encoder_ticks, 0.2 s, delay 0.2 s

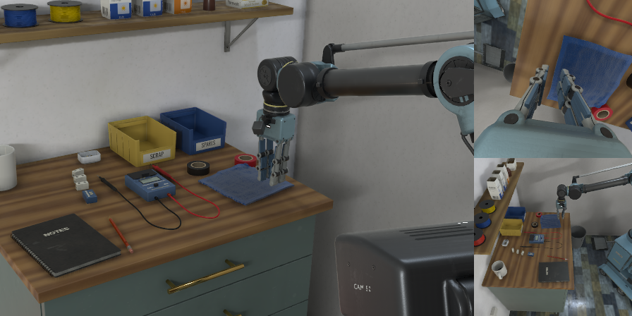R joints -55 31 105 0 89 80, 706 640 66, -1 1 -100, 43 90 0, 26. Camera -757 220 723, 87 31 -38, 34 -94 4
1423,2396,3245,2048,3066,2960,26

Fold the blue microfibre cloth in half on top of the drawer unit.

1423,2398,3254,2045,3063,2961,26
